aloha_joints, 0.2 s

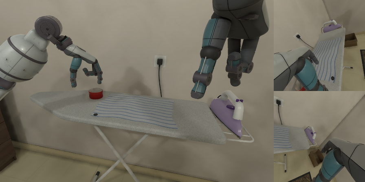R joints 152 28 -79 111 -97 99 -98, 641 48 1183, 0 0 -100, 100 0 0, 83, tips 21 -14 152, 22 126 154, 8 54 93. L joints 27 71 51 121 83 -99 14, 515 559 1058, 0 0 -100, -100 6 0, 63, tips 22 0 154, 22 -111 155, 8 -55 93. Torso joints 292. Camera 352 -84 1267, 52 77 -37, 83 -55 4
[0.466, 1.241, 0.889, 2.112, 1.444, -1.733, 0.236, 0.53, 0.022, 0.000, 0.154, 0.022, -0.111, 0.155, 0.008, -0.055, 0.093, 2.653, 0.483, -1.387, 1.945, -1.690, 1.719, -1.703, 0.70, 0.021, -0.014, 0.152, 0.022, 0.126, 0.154, 0.008, 0.054, 0.093, 0.292]

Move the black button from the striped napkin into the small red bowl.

[0.431, 1.166, 0.846, 2.103, 1.394, -1.671, 0.130, 0.41, 0.022, -0.011, 0.154, 0.022, -0.101, 0.151, 0.008, -0.055, 0.093, 2.653, 0.483, -1.387, 1.945, -1.690, 1.720, -1.703, 0.70, 0.021, -0.014, 0.152, 0.022, 0.130, 0.153, 0.008, 0.055, 0.093, 0.292]
